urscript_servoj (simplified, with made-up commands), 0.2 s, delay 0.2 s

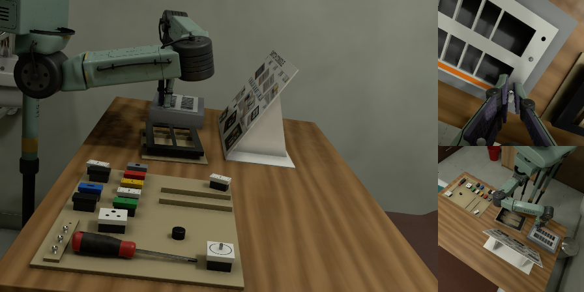R joints -12 102 -79 109 -75 96 -102, 392 426 67, 0 0 -100, 71 -70 0, 8. Torso joints 584. Base. Camera 939 -1144 454, -21 93 -29, 95 26 14
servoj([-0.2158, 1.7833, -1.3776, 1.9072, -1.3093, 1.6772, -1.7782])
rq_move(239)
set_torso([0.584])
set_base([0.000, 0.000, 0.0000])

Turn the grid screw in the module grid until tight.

servoj([-0.1896, 1.8710, -1.4309, 1.9175, -1.2399, 1.5970, -0.9254])
rq_move(254)
set_base([0.000, 0.000, 0.0001])
